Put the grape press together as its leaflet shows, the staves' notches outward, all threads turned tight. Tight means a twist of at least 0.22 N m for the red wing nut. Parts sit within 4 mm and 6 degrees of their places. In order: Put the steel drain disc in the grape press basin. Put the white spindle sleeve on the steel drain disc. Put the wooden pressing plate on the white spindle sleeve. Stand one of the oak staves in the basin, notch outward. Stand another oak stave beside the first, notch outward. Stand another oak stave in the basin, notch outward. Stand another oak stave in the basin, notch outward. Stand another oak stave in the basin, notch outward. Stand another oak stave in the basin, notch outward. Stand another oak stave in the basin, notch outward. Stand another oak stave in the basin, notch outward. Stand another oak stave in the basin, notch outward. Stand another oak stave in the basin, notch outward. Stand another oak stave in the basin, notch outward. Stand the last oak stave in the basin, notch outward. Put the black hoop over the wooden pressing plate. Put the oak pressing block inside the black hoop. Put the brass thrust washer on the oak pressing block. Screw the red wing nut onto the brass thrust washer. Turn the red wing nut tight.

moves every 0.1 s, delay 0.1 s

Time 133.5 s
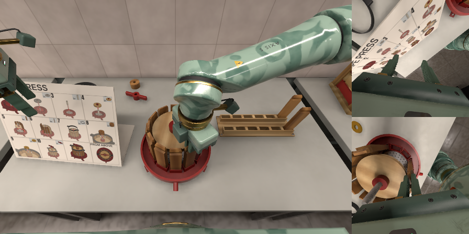C552 R508597299500600500550500414006e578520306 L405576319501600500553500415061e366532258 E499552

R500500500500500500517
hold
hold
hold
R500498499
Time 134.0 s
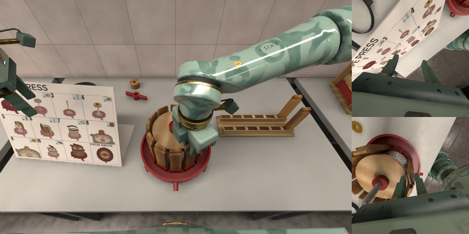C552 R508597299500600500550500414023e578521306 L405576319501600500553500415061e366532258 E499552

R500490499
R503482501
R517483506500502500500
R533489513500505500500
R549496519500507500500
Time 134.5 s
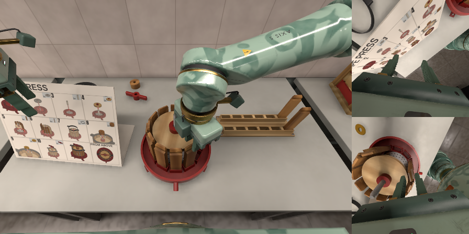C552 R511591301500600500550500413023e582517305 L405576319501600500553500415061e366532259 E499552

R559502523500508500500
R562505524500509500500
R562505524500509499500
R562505525500509499500
R562505525500508499500
